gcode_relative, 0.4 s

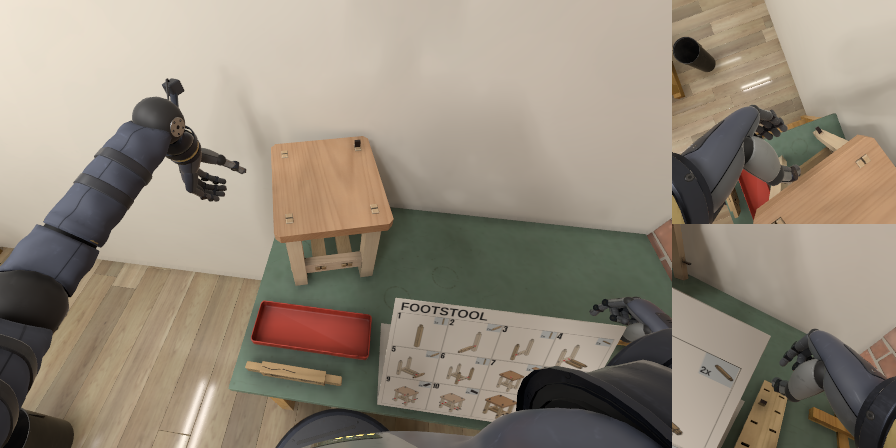R 219 -631 162, 28 20 -94, 92 -33 20, 11, tips 15 28 124, 15 65 126, 6 43 74, -10 40 66, -21 39 60. L 672 95 333, 14 -68 -72, -25 -72 64, 58, tips 15 -10 124, 21 -84 125, 4 -83 125, -12 -84 122, -28 -86 110. Base. Head -14 54. Camera 122 -18 842, 58 -14 -80, -24 -97 0

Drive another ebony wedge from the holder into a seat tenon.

T1 G91 G1 X-70.9 Y13.2 Z-47.0 A-2.4 B4.5 C-3.3 S11.0
T2 G91 G1 X0.0 Y0.0 Z0.0 A0.0 B0.0 C0.0 S57.9
